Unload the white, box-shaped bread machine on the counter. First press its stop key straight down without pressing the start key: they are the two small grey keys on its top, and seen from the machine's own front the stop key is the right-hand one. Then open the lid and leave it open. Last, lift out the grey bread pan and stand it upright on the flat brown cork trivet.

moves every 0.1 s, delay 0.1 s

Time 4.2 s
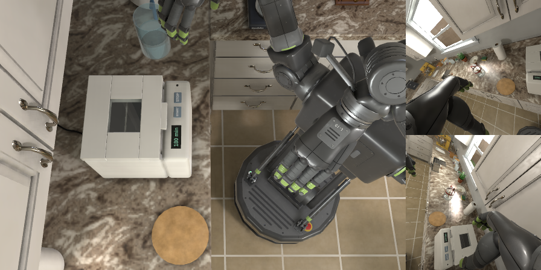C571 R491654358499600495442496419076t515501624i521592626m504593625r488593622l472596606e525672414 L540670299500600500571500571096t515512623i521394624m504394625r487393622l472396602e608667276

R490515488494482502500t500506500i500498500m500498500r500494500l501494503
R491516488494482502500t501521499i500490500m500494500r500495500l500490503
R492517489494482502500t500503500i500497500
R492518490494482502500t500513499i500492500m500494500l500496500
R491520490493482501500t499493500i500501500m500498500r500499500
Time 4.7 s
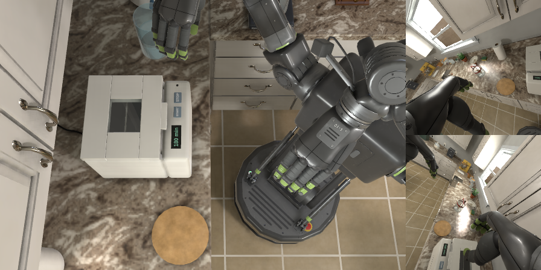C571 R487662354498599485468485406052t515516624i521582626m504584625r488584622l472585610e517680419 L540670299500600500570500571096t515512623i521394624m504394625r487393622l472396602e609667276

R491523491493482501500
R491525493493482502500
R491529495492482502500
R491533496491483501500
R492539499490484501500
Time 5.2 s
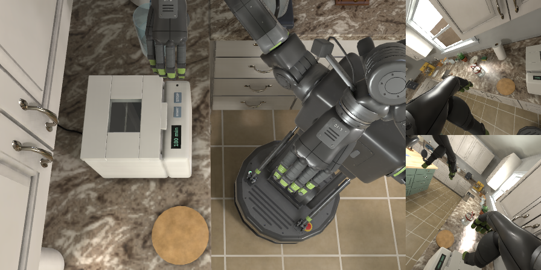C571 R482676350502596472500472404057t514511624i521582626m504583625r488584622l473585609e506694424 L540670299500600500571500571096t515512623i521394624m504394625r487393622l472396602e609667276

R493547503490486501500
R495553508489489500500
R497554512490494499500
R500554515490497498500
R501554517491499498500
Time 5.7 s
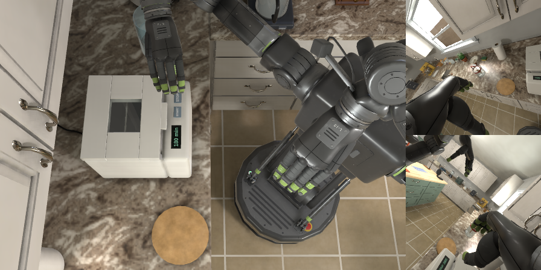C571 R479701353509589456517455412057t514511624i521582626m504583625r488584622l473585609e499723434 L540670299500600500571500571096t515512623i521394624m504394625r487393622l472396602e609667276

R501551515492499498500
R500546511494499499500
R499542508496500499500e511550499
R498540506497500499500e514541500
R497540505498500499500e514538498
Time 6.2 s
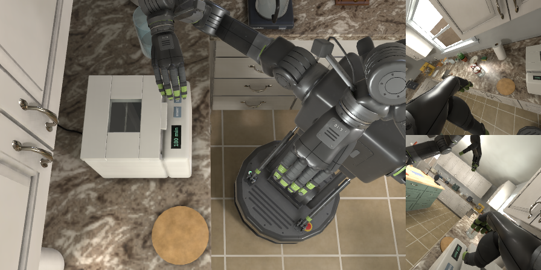C571 R479726360511583445517444419057t514511624i521582626m504583625r488584622l473585609e501758435 L540670299500600500570500571096t515512623i521394624m504394625r487393622l472396602e609667276

R497539503e514535496
R498533501499499500500e512527496
R498523499
R498514499
hold
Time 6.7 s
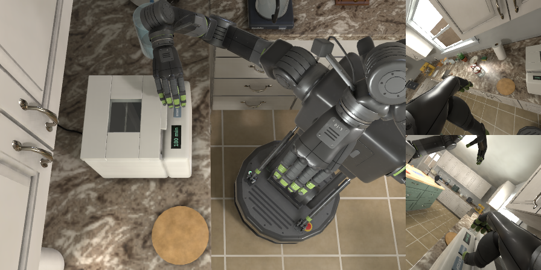C571 R478743361512581443517442421057t514511624i521582626m504583625r488584622l473585609e508774434 L540670299500600500571500571096t515512623i521394624m504394625r487393622l472396602e609667276

hold
hold
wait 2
R501498497
hold
hold
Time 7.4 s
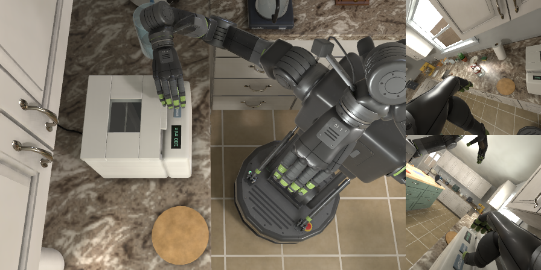C571 R478744361512581443517442420057t514511624i521582626m504583625r488584622l473585609e508775434 L540670299500600500570500571096t515512623i521394624m504394625r487393622l472396602e609667276

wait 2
R500501498
R500504497
R500505497
R501505498
R501504499
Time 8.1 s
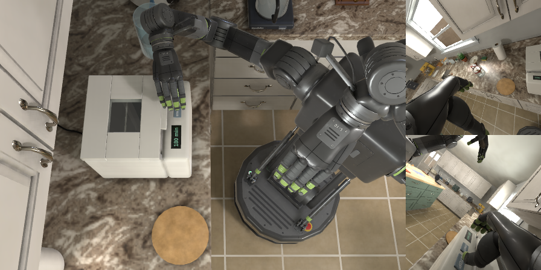C571 R478745361512581443517442420057t514511624i521582626m504583625r488584622l473585609e509775434 L540670299500600500571500571096t515512623i521394624m504394625r487393622l472396602e609667276

R500504499
R500504498
R500505498
R500505499
R500505499
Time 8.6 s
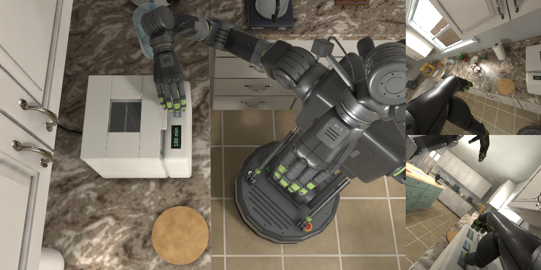C571 R478748361512581443517442421056t515511624i521582626m504583625r488584622l473585609e510777433 L540670299500600500570500571096t515512623i521394624m504394625r487393622l472396602e609667276

R500505498t501499500
R500499498
hold
Rt501496501
hold
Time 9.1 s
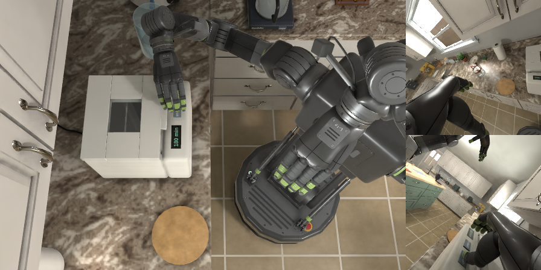C571 R478748361512582443517442420055t515512624i521582626m504583625r488584622l473585609e510778433 L540670299500600500570500571096t515512623i521394624m504394625r487393622l472396602e609667276

Rt500496500
hold
R501497498t500502500i500496500m500495500r500496500l500495500
R501490498t500509500i500490500m500490500r500490500l500489500
R500486498t500512500i500488500m500488500r500488500l500488500
R500490499t500503500i500498500m500499500r500493500l500495500
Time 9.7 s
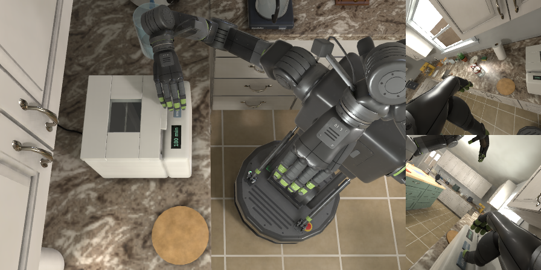C571 R478746361512581443517442420045t515516625i521576626m504576625r488577622l473578609e509777433 L540670299500600500571500571096t515512623i521394624m504394625r487393622l472396602e609667276

Rt501516497i500492498m500496499r500495500l500497500
Rt500502500i500498500m500498500
Rt500506499i500494499m500497499
Rt499496501i500501500m500499500
R499499499498502500500i500501500
R498499501495504499500
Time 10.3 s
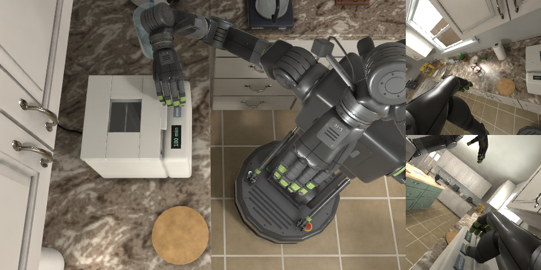C571 R478744361512581443517442420028t515526624i521568625m504571625r488570622l472573609e508775434 L540670299500600500571500571096t515512623i521394624m504394625r487393622l472396602e609667276

R496499503491507499500
R494500504488509498500
R492503504486509498500
R490506504487509499500
R488510501491506499500
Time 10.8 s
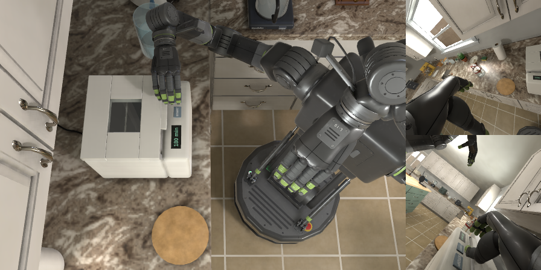C571 R475744362507570429507429430031t515524624i521570625m504570625r488570622l472573609e514785430 L540670299500600500570500571096t515512623i521394624m504394625r487393622l472396602e609667276

R488513498
R491510492
R495504487
R498500485
R499499484
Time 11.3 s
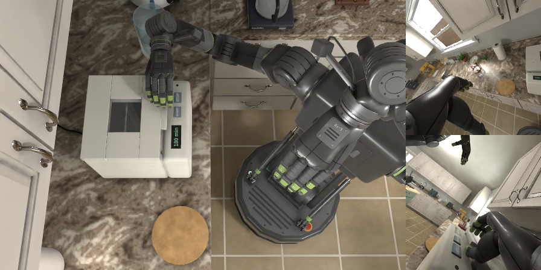C571 R470749360503564423502423436031t515524624i521570625m504570625r488570622l472573609e516791427 L540670299500600500570500571096t515512623i521394624m504394625r487393622l472396602e609667276

R499499486e498498501
R499499488t500501500
R499500491
Rt499503500
hold
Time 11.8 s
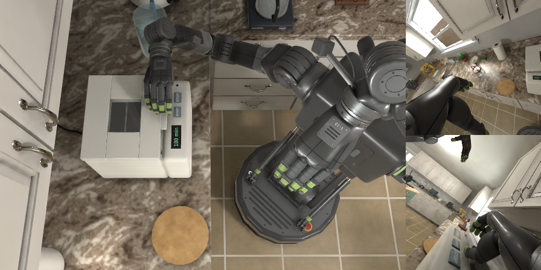C571 R469749355503565424502424436033t516522624i521570625m504570625r488570622l472573609e515790427 L540670300500600500571500571096t515512623i521394624m504394625r487393622l472396602e609667276

Rt498503500
hold
R499497497t497504499
R499491497
R499482497499501501500
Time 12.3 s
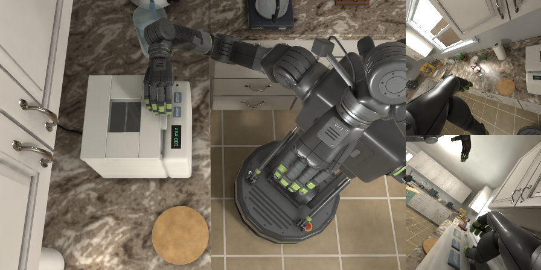C571 R469749355503565424502424435034t516521625i521570625m504570625r488570622l472573609e515790427 L540670299500600500570500571096t515512623i521394624m504394625r487393622l472396602e609667276

R498470498498501501500t497507499
R497462499496502500500
R495459500493507500500t498507499
R493460500492512500500e495491503
R491461500491515501500e498492505
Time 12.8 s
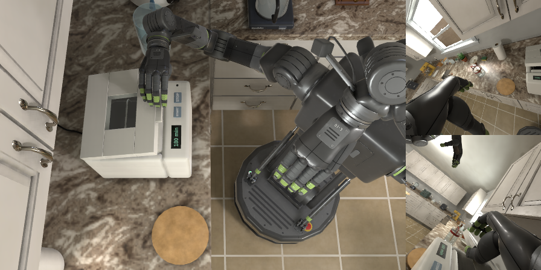C571 R467730355495558419496418442032t514524624i521570625m504570625r488570622l472573609e509783428 L540670299500600500571500571096t515512623i521394624m504394625r487393622l472396602e609667276

R489463500492517502500
R488465501492518502500t500505500
R486467501492518502500t501505500
R484468501492518503500
R482470500493518503500
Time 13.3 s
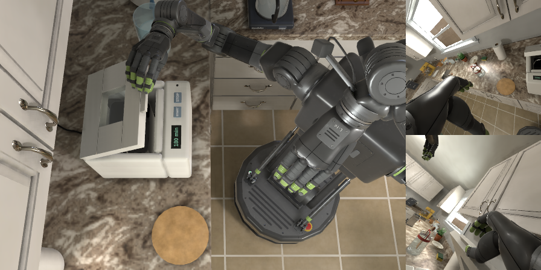C571 R459714356471547417484412456031t514524625i521570625m504570625r488570622l472573609e508779430 L540670299500600500570500571096t515512623i521394624m504394625r487393622l472396602e609667276

R480472500493518504500t501504499
R479473500493517504500
R477474500493518505500t500503499
R475477499493518505500
R474479499494518506500
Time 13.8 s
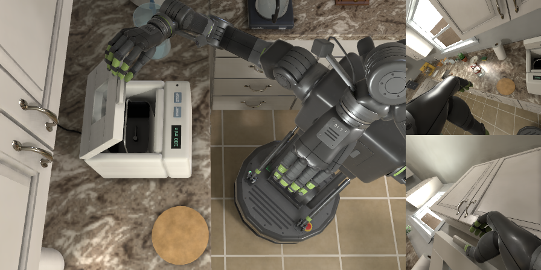C571 R447700357443534425479406473030t516525624i521570625m504570625r488570622l472573609e505772432 L540670299500600500571500571096t515512623i521394624m504394625r487393622l472396602e609667276

R473480499494518506500t499502499
R471483499495518506500
R472485498495517506500
R478489498497514506500t498501500
R488494499498509504500
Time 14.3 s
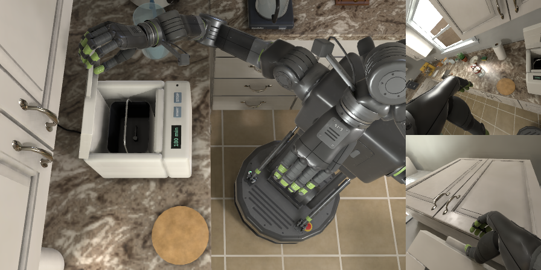C571 R432691357420520443483402489030t516525624i521570625m504570625r488570622l472573609e500766430 L540670299500600500570500571096t515512623i521394624m504394625r487393622l472396602e609667276

R502501500499505502500t498500500
R516508501t498500500
R528515503t500499500
R531522503501500498500t501498500
R521531503503500495500
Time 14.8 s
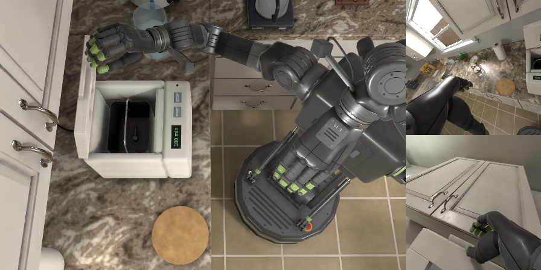C571 R439696359416518448484402491030t514525624i521570625m504570625r488570622l472573609e502776426 L540670299500600500571500571096t515512623i521394624m504394625r487393622l472396602e609667276

R504534501505499492500
R487530500506499492500
R476520500505500493500
R469507499e496486507
R467496499e492481506
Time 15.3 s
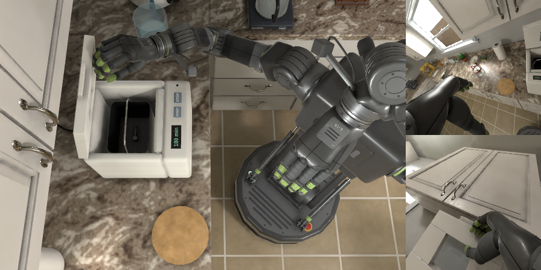C571 R435709360419531450474405484031t515524624i521570625m504570625r488570622l473573609e506779428 L540670299500600500571500571096t515512623i521394624m504394625r487393622l472396602e609667276

R469493499e490480504
R474494499
R479496498r500502500
R483496498
R486497499
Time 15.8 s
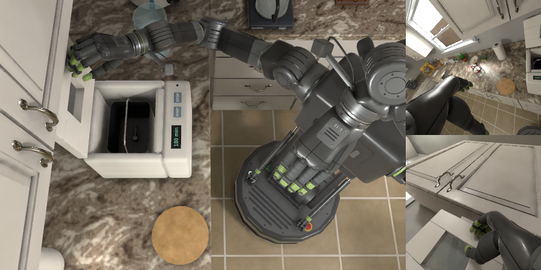C571 R421707360419531450473405483031t515524624i521570625m504570625r488570621l473573609e502770430 L540670299500600500571500571096t515512623i521394624m504394625r487393622l472396602e609667276

R490497499r499502500
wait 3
Rr500500501
hold
R501499498
hold
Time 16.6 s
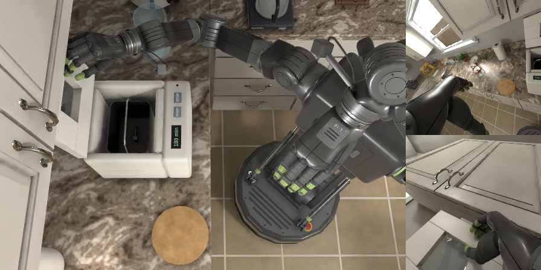C571 R417706360419531450474405484031t515524624i521570625m504570625r487571622l473573609e501768430 L540670299500600500570500571096t515512623i521394624m504394625r487393622l472396602e609667276

Rr500499500
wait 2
R505501495502500496500
R509502493505500492500
R513503490508499488500
R516505489509499486500
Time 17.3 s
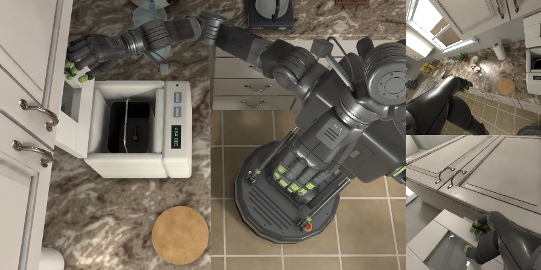C571 R420708358422539451467408479031t515524624i521570625m504570625r487570622l473573609e500766431 L540670299500600500571500571096t515512623i521394624m504394625r487393622l472396602e609667276

R517507488510500485500
R517508488510501484500
R516511488510502484500
R517514488510503484500
R517517488509504485500
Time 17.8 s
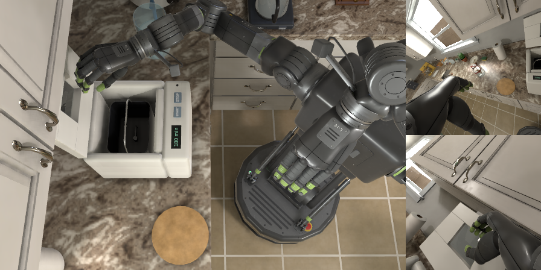C571 R429715353438569463441428464031t515524624i521570625m504570625r487570622l473573609e498749435 L540670299500600500570500571096t515512623i521394624m504394625r487393622l472396602e609667276

R517521489509506486500
R516528490509509487500
R515534491508511489500
R513540493507514492500
R511544495505516495500
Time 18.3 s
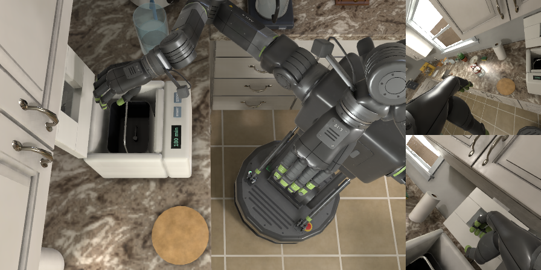C571 R437729350449584481423446466031t515524624i521570625m504570625r487570622l473573609e498739435 L540670299500600500570500571096t515512623i521394624m504394625r487393622l472396602e609667276

R510544497505517498500
R508541497504516499500
R506529497503512499500
R504519498502507499500
R503508498501503499500
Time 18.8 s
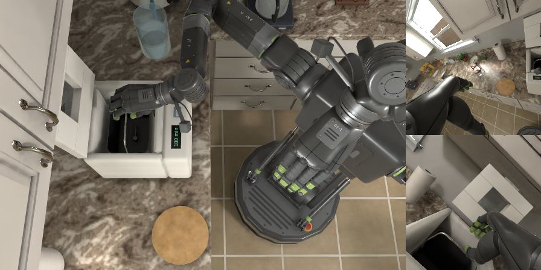C571 R441749350449586500415450484031t515524624i521570625m504570625r487570622l473573609e497727432 L540670299500600500570500571096t515512623i521394624m504394625r487393622l472396602e609667276

R501503499
hold
hold
hold
R500504498
R498510499t500501500i500498500m500498500r500496500l500497500
